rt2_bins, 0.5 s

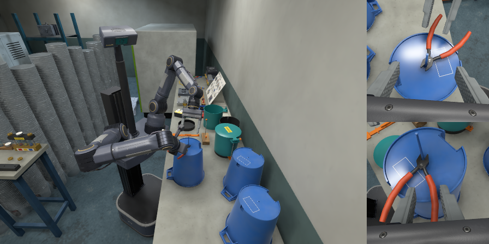R 466 -105 279, -4 67 -74, 100 1 -4, 34. L 446 7 328, 19 -62 -77, -96 -28 -1, 80. Base. Camera 844 -719 908, -44 72 -54, 85 52 0

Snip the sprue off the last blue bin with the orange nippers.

0 132 133 113 125 130 137 177 128 128 128 128 128 128 70 128 128 128
